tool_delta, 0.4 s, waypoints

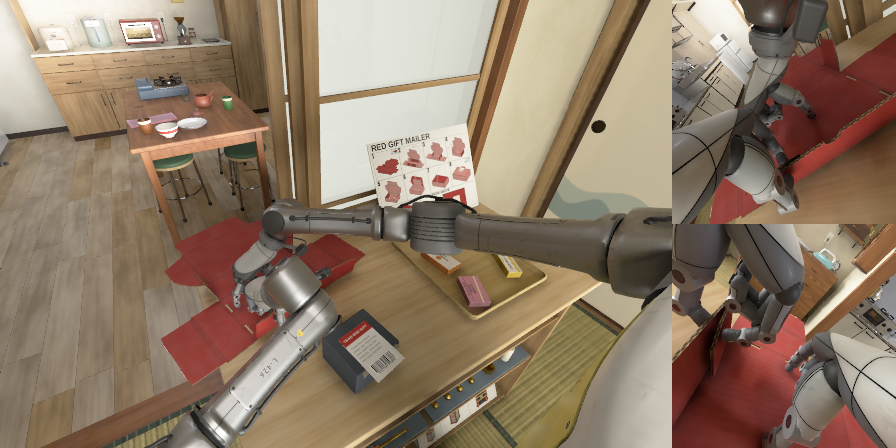R -196 650 552, -1 100 0, -85 0 -53, 59, tips 10 0 133, 16 102 135, 7 47 80, -11 43 71. L -140 616 465, -1 100 0, 72 1 -69, 3, tips 17 -33 122, 20 -57 123, 7 -47 72, -11 -45 64. Base. Camera 667, 1 60 80, 100 -1 0

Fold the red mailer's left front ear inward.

R501498517504501501485t501507500i499494501m500500499r500500499 L491491452500500504501t500501500i500499500m500500498r500500500 B500500500
